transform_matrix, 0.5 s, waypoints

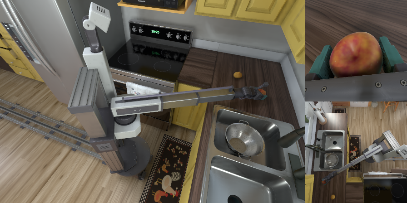R 1080 34 241, 92 15 -37, 16 -99 0, 74. Base. Camera 164 -630 1057, 9 65 -76, 99 -14 -1
matrix: 0.362 0.164 0.918 1.080 0.058 -0.986 0.153 0.034 0.930 -0.002 -0.367 0.241; gripper: 0.074
base: 0.000 0.000 0.000

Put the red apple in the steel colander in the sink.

matrix: 0.368 0.164 0.915 1.080 0.059 -0.987 0.153 0.034 0.928 -0.002 -0.373 0.347; gripper: 0.071
